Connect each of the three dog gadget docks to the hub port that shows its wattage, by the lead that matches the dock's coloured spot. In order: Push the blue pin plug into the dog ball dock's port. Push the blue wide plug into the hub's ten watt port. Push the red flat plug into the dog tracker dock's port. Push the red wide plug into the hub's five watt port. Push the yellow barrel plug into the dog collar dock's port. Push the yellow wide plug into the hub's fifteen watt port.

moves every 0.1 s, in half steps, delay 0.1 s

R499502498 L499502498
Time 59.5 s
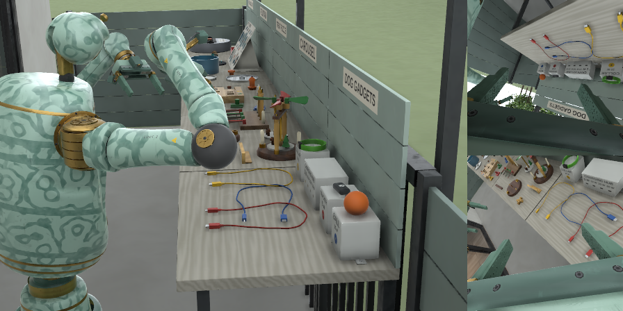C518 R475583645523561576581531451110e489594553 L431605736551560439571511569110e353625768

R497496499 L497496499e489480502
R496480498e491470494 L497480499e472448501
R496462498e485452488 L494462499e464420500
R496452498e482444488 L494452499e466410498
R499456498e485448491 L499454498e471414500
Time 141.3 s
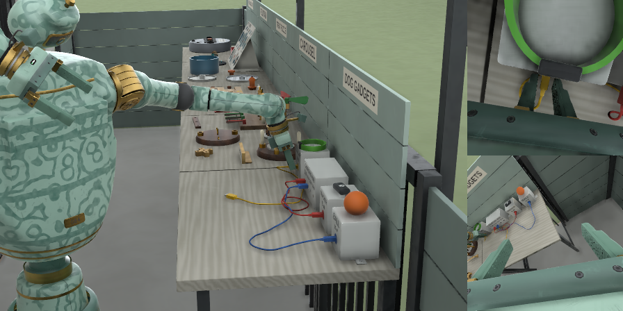C518 R426570550579561511489531406110e343580501 L546669740533594502507499400024e456609737

L486478500500516500500
L480474499500530500500
L476478496498542501500
L477486494498550501500
L478490488498550501500
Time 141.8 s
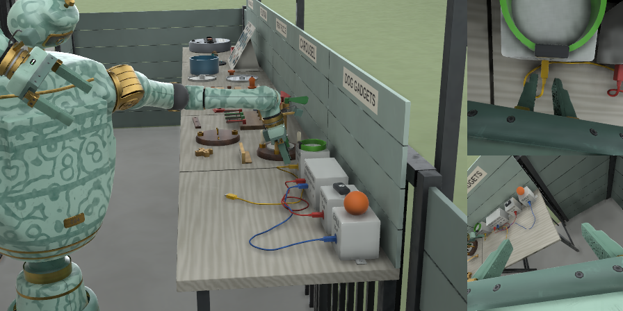C518 R426570550579561511489531406110e343580501 L541663740532594493482499402024e451610739

L479494485500550500500
L477498484500550500503
L478500481499550503500
L479500478499550503500
L479500478498550501500
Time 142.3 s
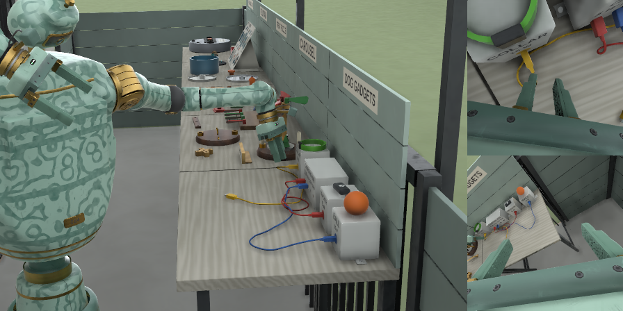C518 R426570550579561511489531406110e343580501 L535662735525595480439499421027e449612739

L479502478500552500500
L479502478500552500500
L478502476498550501500
L478502476498548501500
L480502477498550501503
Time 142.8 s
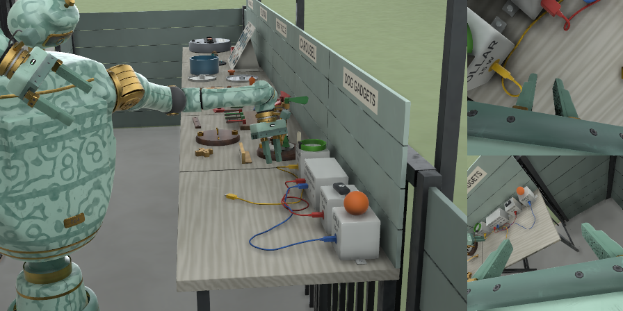C518 R426570550579561511489531406110e343580501 L529662729514595470410500457027e450613738

L480502477500550500500
L479502478500550500500
L479502478501550502500
L479500478499550503500
L479500478498550501500
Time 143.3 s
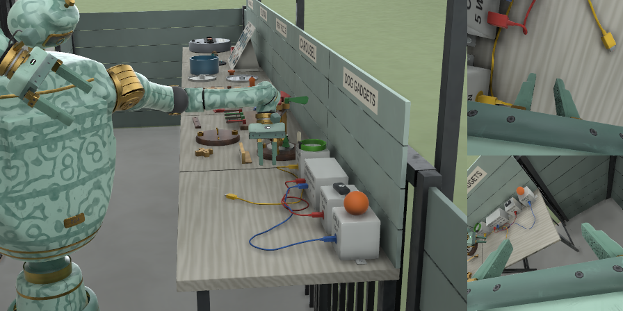C518 R426570550579561511489531406110e343580501 L524662723499595468400500503030e453612738

L479502478498550501500
L479502478500550500500
L479502478500550500503
L478502476498548501500
L479502478498548501500
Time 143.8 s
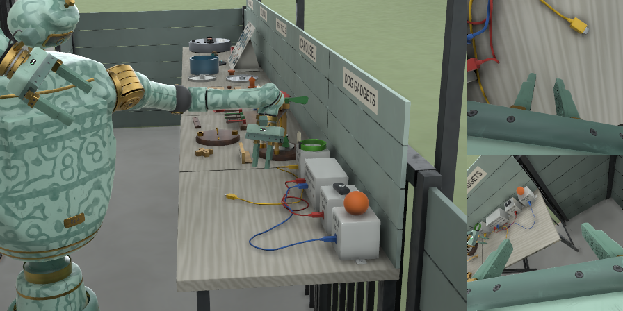C518 R426570550579561511489531406110e343580501 L518662717484595472412499548033e455611737

L479502478500550500500
L480502477500550500500
L480504477498550501500
L479506478498550501500
L480508480500550500500
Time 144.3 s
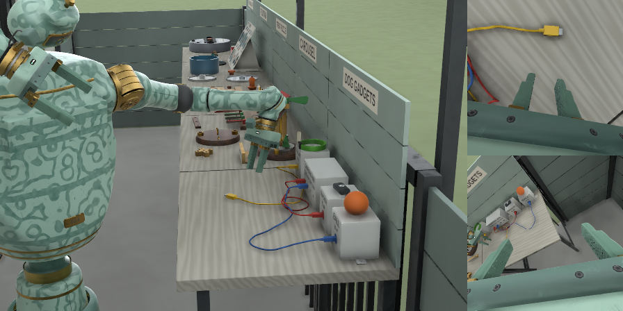C518 R426570550579561511489531406110e343580501 L513662711474595482444500583033e457610736

L480508480500550500500
L479508478498550501500
L480510480498548501500
L481512479498548501500
L481514479498550501500
